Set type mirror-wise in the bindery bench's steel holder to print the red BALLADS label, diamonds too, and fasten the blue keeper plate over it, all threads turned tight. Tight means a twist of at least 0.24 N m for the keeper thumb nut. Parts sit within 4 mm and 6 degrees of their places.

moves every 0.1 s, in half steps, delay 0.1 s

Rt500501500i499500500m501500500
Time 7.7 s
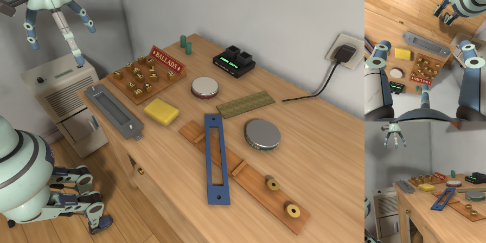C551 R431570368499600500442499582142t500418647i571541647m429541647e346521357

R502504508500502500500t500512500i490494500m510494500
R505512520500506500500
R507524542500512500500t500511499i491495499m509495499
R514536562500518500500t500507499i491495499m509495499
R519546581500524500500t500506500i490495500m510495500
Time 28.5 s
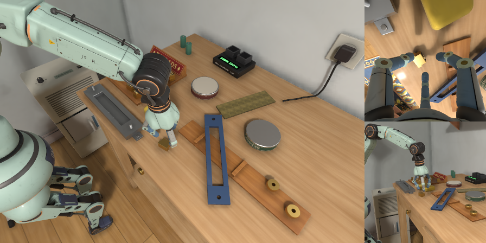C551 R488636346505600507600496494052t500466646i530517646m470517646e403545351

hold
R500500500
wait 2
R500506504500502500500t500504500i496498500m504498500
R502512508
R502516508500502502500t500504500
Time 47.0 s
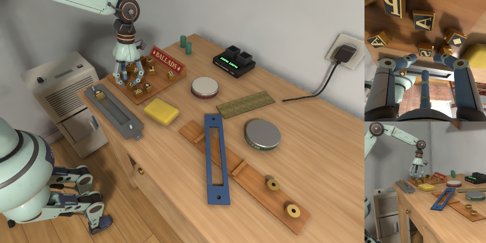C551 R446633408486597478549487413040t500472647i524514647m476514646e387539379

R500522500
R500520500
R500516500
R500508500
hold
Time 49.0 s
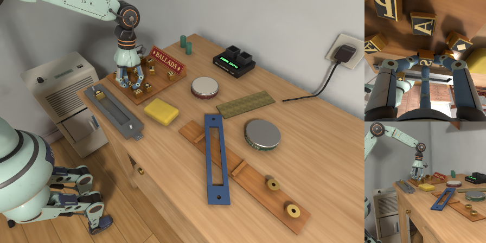C551 R446637408487597478549487414023t500477646i519515647m490506642e387539380

R488450490502480500500
R473464483506460500500
R463486475506442498500
R457496469504430498500
R453500468502424498500
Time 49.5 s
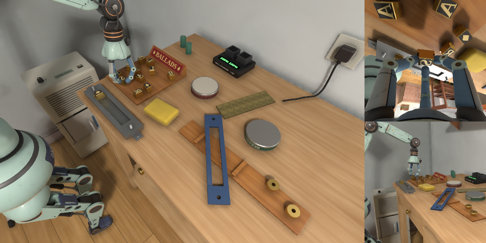C551 R440629403496598478577489437023t500477646i520514647m490506642e377532375

R453502468500424498500
R455502467498424498500
R459502471496430498500i491487494
R463504475494438498500
R469514479494450500500
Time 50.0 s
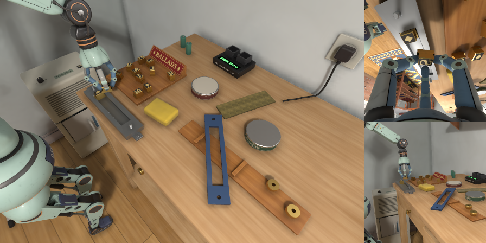C551 R429629395513597481599487501023t500477646i520514647m490506642e360524364

R477522485496464500500
R488524492498480500500
R496522498498494500500
R500514500
hold
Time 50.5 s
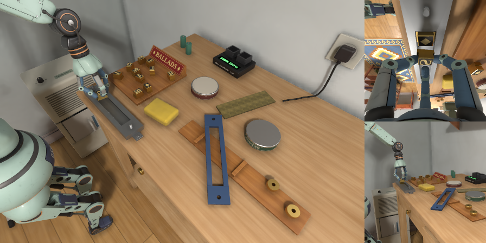C551 R424635392518597481596487525024t500477646i521513647m490506642e356523362

hold
hold
hold
R500500502502496500500
R498500502502494498500
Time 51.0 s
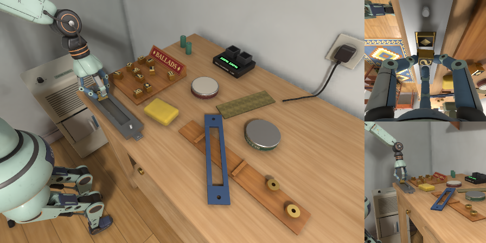C551 R425635392518597481596487525024t500477646i521513647m490506642e356523362

R496500502502492498500
R496502504502492498500
R498502504502492500500
R498502502502492500500
R498504502502492498500
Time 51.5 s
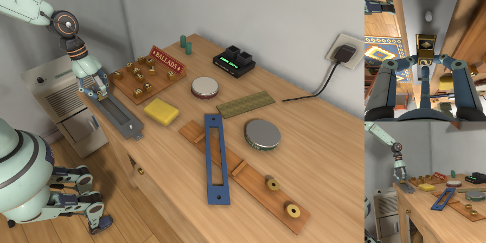C551 R424636393520597485594485532024t500477646i521513647m490506642e355523361

R496506504500492498500
R496512502
R498516502500498500500
R498516504
R496510504
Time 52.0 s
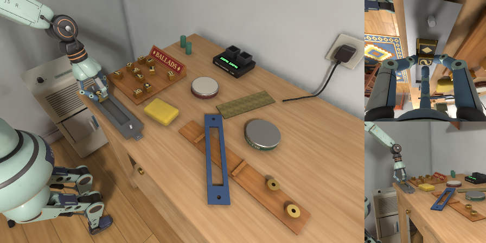C551 R423639394522596486592484536024t500477646i521513647m490506642e355523361

R498504502
hold
hold
R498500502t500505498i492491495
Rt500502500i497497499
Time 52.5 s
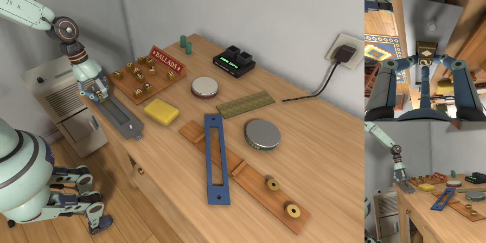C551 R423640394522596486592484536024t500477646i521513647m490506642e356523362

Rt500499500i501500500m499501500
Rt500497500i503501500m497502500
Rt500496500i504502500m496502501
R500500500
Rt500497500m498501500
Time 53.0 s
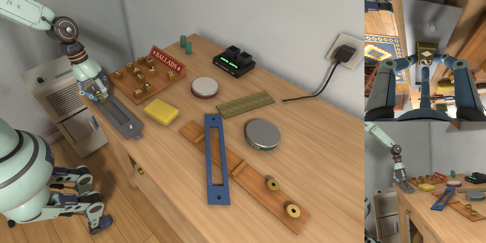C551 R423640394522596486592484536029t500475646i523515647m487508642e356523362

Rt500497500
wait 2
R500498500
R500484500t500498501i500499500
R502468504t500500501m496502502
R509458522500494498500m493504503
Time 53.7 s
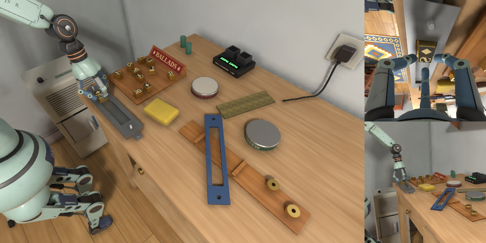C551 R423637394522597486592484536034t500471646i525516647m486508642e355523361

R520454547498486496500m492504503
R533458577496478494500i500499500m494504503
R543466601496472492500m496502502
R548478613494470490500m497502501
R548490615494468490500
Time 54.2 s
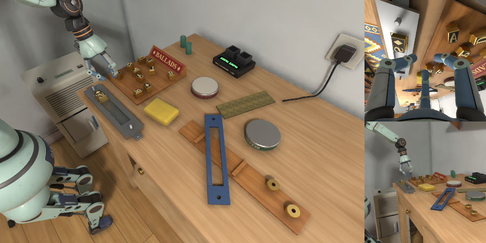C551 R431626413529595488583481553039t500472647i525514647m477513646e358524365

R546502609494470490500
R541510599494474490500
R535518581496478490500
R526522559498482492500
R513522534
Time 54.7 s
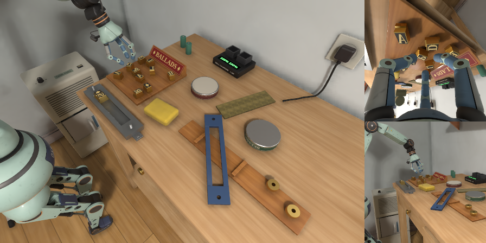C551 R442629440540591490566479572041t500472647i525514647m476514646e369531382

R506520512500496498500
R502514502
hold
hold
hold
hold
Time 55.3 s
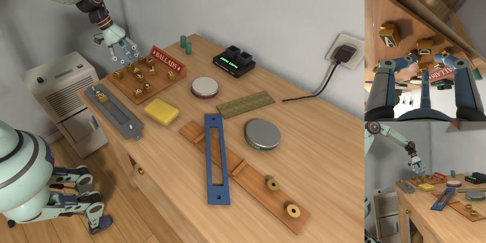C551 R443632443541591491563479575041t500472647i525514647m476514646e372534386

R500508500
R500518498
R500524498
R500522500
R500518500
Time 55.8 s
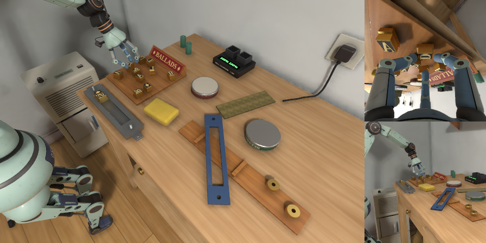C551 R443636443541591491563479575041t500472647i525514647m476514646e373535387

R500516500
R500510500
hold
hold
Rt500505500i495497499m504498500
hold
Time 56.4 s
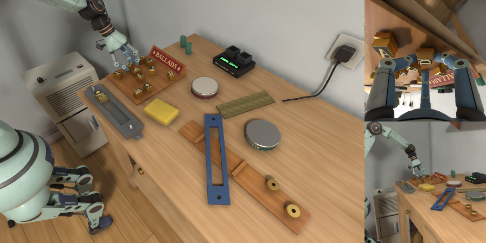C551 R443639443541591491563479575040t500472647i525514647m476514646e374536388

Rt500505500i495497500
Rt500501500i500500501m504498500
Rt500502499i499499499m500499500
Rt500505498i494496497m504497498
Rt500508497i490493495m507495496
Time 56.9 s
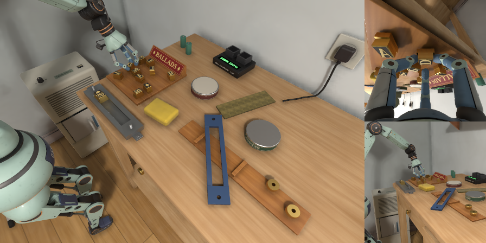C551 R443639443541591491563478575032t500476647i522513647m480511646e374536388

Rt500510496i488492494m509495495
Rt500509497m507496497
Ri489490494
Ri489488494
hold
hold
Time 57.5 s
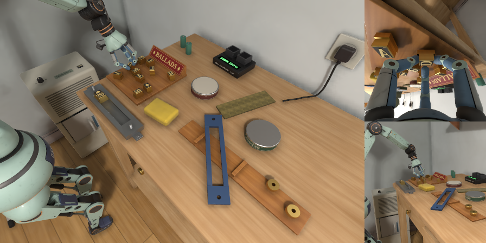C551 R443639443541591491563479575023t500479646i520515647m490506642e374536388

R500484500
R500468498
R496454488500502500500i490487494
R493448474500508502500
R484458444500518502500
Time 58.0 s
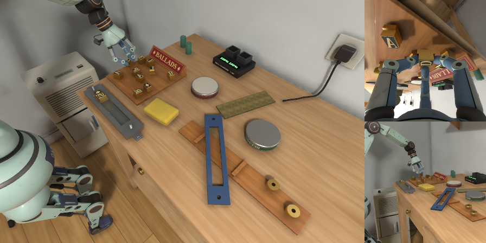C551 R443631441541591491564479574023t500478646i520515647m490506642e372534385

R477472415500526502500
R471484395500534502500
R466490385500538502500
R466500383500538502500
R468508385498538500500
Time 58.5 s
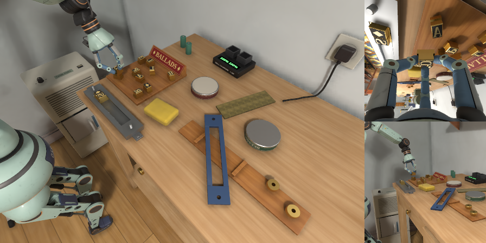C551 R436625415536591481583479552023t500478646i520515647m490506642e363526372

R471514395496534500500
R473518409498530500500
R480524431498524498500
R486530452498516498500
R493528476498508500500
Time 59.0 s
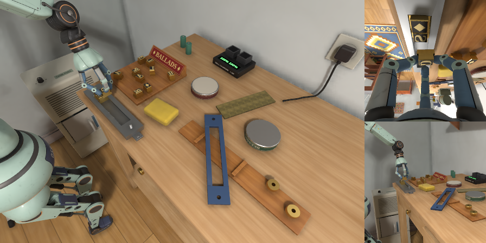C551 R429630390530591471593478528023t500478646i520515647m490506642e356523362

R498522490
R500514498
Ri490487494
hold
hold
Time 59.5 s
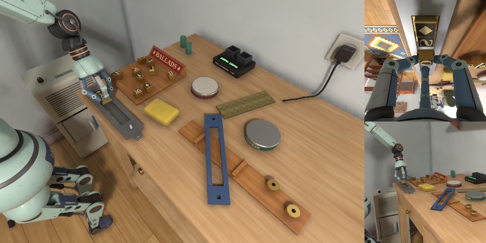C551 R428635388529591469594479527023t500478646i521514647m490506642e357523363

hold
R496500504500498498500
R490504508500496496500
R488508510500496496500
R490512508500496498500
